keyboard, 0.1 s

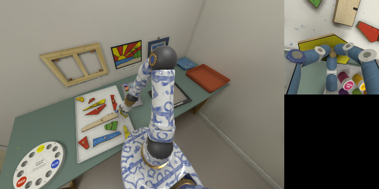R -152 714 405, -37 92 10, -17 -18 97, 9, tips 0 -10 146, 11 7 146, -11 7 146. Base. Head -29 51. Camera 801, 0 78 63, 100 0 0

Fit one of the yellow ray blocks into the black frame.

> d11 r7 w9 i1 q1 j2 x9
